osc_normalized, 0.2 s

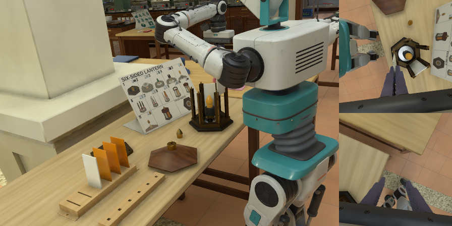R 330 -360 973, 0 0 -100, -85 -53 0, 62. L 365 -32 1105, 0 1 -100, 98 20 0, 3. Base. Camera -614 1001 1502, 74 -55 -38, -63 -77 -11

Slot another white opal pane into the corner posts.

[0.000, 0.000, 0.000, 0.000, 0.000, 0.000, 0.04, -0.002, -0.001, -0.215, 0.000, 0.000, 0.000, 1.00, 0.000, 0.000, 0.000]
